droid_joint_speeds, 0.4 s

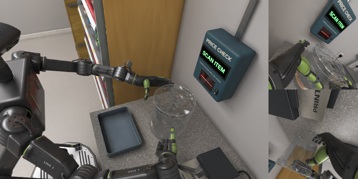R joints 62 47 -20 52 -87 93 -66, 618 -386 141, 50 87 -1, -1 -1 -100, 77, tips 15 1 125, 21 93 126, 4 93 125, -12 94 122, -28 95 107. L joints 69 0 -58 69 23 -36 113, 660 -185 191, 25 -93 -26, -97 -26 -1, 96, tips 15 36 106, 21 -130 107, 4 -130 108, -13 -131 104, -31 -125 83. Torso joints 399. Camera 336 -715 835, 23 66 -71, 94 -33 0

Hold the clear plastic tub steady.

[-0.01, 0.01, 0.00, 0.03, 0.01, 0.00, 0.02, 0.20, 0.000, 0.000, 0.000, 0.000, 0.000, 0.000, 0.000, 0.000, 0.000, 0.000, 0.000, 0.000, 0.000, 0.000, 0.000, 0.00, 0.01, 0.00, 0.03, 0.00, -0.02, 0.00, 0.00, 0.000, 0.000, 0.000, 0.000, 0.000, 0.000, 0.000, 0.000, 0.000, 0.000, 0.000, 0.000, 0.000, 0.000, 0.000, 0.000]
